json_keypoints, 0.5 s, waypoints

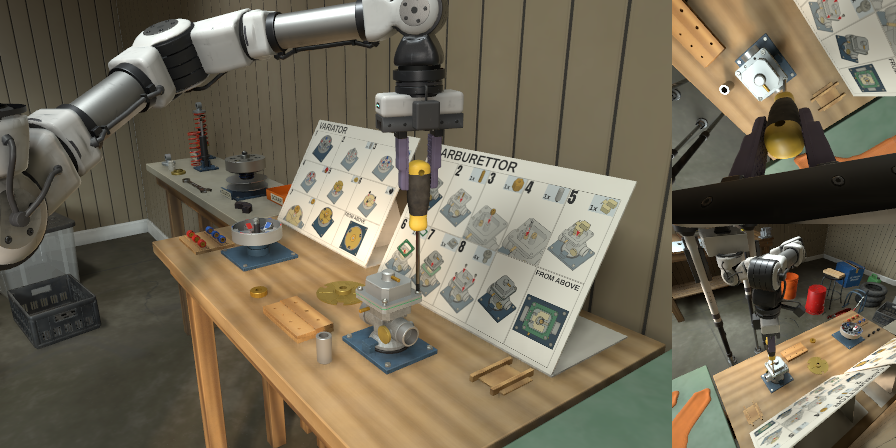R 772 -24 276, 1 0 -100, 95 -32 1, 31. Base. Camera 341 -644 462, 41 85 -32, 90 -44 -3
{"arm": {"points": [771.1, -24.1, 396.2, 748.3, -15.5, 275.9, 796.6, -31.9, 276.4]}, "base": [0.0, 0.0, 0.000]}

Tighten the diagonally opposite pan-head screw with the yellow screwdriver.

{"arm": {"points": [771.4, -23.8, 395.2, 763.3, -4.0, 275.3, 782.0, -41.3, 275.1]}}
